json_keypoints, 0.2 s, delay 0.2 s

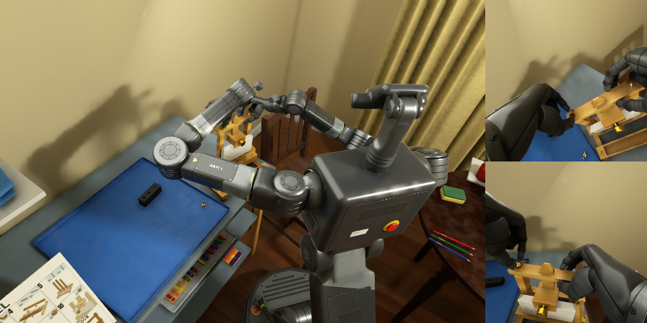R 507 193 295, 1 61 -79, 94 26 22, 20, tips 15 28 124, 25 63 124, 6 65 125, -10 43 56, -22 42 51. L 463 293 323, -1 0 -100, -88 -47 1, 5, tips 16 -32 124, 16 -61 125, 7 -43 74, -10 -41 66, -21 -39 60. Base. Camera -489 542 1137, 66 -24 -72, -27 -96 7
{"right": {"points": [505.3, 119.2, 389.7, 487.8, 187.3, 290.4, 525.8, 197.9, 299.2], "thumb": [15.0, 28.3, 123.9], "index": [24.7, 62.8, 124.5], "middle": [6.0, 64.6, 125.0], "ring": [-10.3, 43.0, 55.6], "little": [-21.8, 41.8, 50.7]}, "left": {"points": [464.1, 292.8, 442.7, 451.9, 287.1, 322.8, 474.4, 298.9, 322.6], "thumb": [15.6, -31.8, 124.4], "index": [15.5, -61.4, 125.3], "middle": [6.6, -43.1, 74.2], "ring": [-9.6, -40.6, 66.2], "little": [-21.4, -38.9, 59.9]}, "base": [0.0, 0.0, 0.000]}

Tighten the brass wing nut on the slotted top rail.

{"right": {"points": [505.8, 120.0, 384.9, 495.1, 189.4, 286.8, 519.0, 196.1, 292.2], "thumb": [16.1, 52.4, 115.7], "index": [21.4, 46.2, 118.1], "middle": [6.1, 53.0, 119.9], "ring": [-10.6, 43.3, 55.4], "little": [-21.4, 41.7, 50.6]}, "left": {"points": [464.1, 292.5, 433.1, 450.3, 291.6, 313.2, 475.5, 294.4, 312.9], "thumb": [15.4, -31.9, 124.4], "index": [15.4, -61.6, 124.9], "ring": [-9.7, -40.9, 66.2], "little": [-20.8, -38.5, 59.3]}, "base": [-0.1, 0.1, 0.000]}
